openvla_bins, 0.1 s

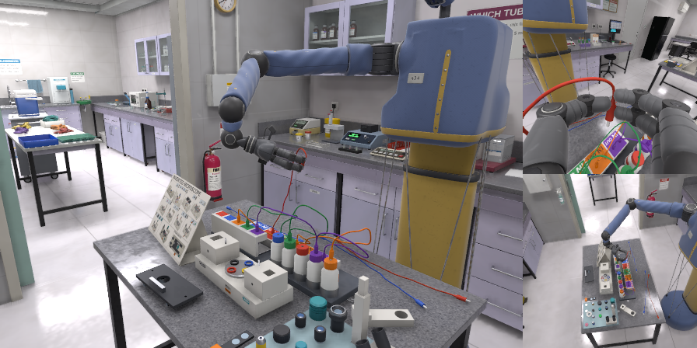R 147 -38 1245, 94 33 1, -7 22 -97, 3, tips 0 -10 158, 15 15 158, -15 17 160. Base. Camera 690, -1 -96 -27

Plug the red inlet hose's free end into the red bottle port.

125 127 126 127 145 126 0 128 128 128 128 128 128 128 128 128 128 128 128
